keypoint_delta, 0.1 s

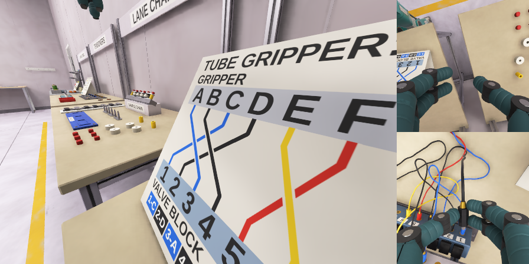R 403 1 -85, 15 99 -6, -88 16 45, 8, tips 0 -12 144, 12 13 146, -12 13 146. L -205 -138 341, -2 100 0, -45 -1 89, 27, tips 0 22 146, 12 -21 147, -12 -21 147. Base. Head 46 20. Camera 225, 0 34 94, 100 0 0

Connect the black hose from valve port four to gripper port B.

R538506531501498489517498485t500511495i500489496m500490496 L501501501497499504501499496t500499500i500501500m500500500 B500500500
